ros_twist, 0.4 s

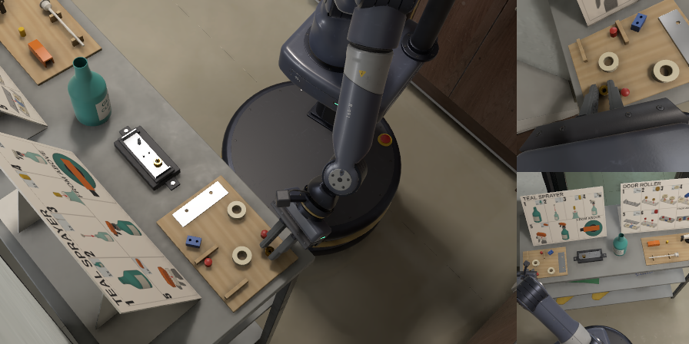R 565 166 810, 59 -21 -78, -33 -94 0, 19. Camera 985 328 1917, -43 -22 -88, -59 81 8

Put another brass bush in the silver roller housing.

twist: {linear: {x: 0.002, y: -0.001, z: 0.008}, angular: {x: 0.00, y: 0.00, z: 0.00}}
gripper: {position: 0.008}
